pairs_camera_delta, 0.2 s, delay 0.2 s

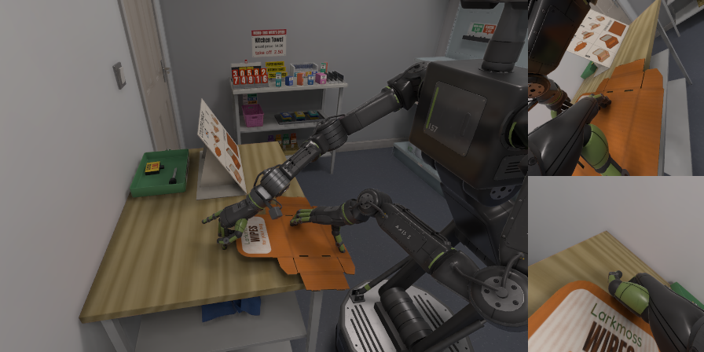R -94 193 841, -13 87 48, -97 -2 -24, 0, tips 50 86 77, 22 67 129, 6 38 105, -10 36 102, -39 125 83. L 160 181 864, -20 85 50, 76 45 -47, 96, tips 14 31 112, 21 -122 113, 5 -123 114, -13 -125 110, -29 -120 89. Base. Camera 1433, -2 -85 -52

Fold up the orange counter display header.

R: position x=+11 y=+5 z=+7 rotation rx=+0.7 ry=+0.6 rz=-1.1 thumb thumb_x=+0 thumb_y=+0 thumb_z=+0 index index_x=+0 index_y=-3 index_z=-1 middle middle_x=+0 middle_y=+1 middle_z=+0 ring ring_x=+1 ring_y=+0 ring_z=+0 little little_x=+0 little_y=+0 little_z=+1 | L: position x=+0 y=+2 z=+0 rotation rx=+0.2 ry=-0.1 rz=+0.2 thumb thumb_x=+1 thumb_y=-3 thumb_z=+2 index index_x=+0 index_y=+0 index_z=+0 middle middle_x=-1 middle_y=+0 middle_z=+0 ring ring_x=+0 ring_y=-1 ring_z=-1 little little_x=+1 little_y=-1 little_z=-1 | base forward=+0 left=+0 turn_left=+0.0
